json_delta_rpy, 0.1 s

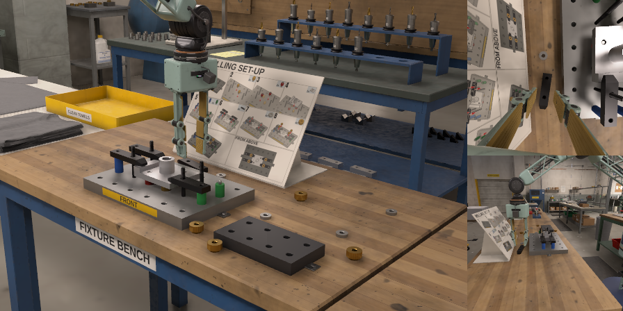R 1016 126 911, 0 0 -100, -98 19 0, 48. Camera -124 -1056 1436, 70 63 -32, 67 -74 1

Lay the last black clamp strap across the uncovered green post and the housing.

{"arm": {"position": {"x": -0.1, "y": 0.0, "z": -5.0}}}
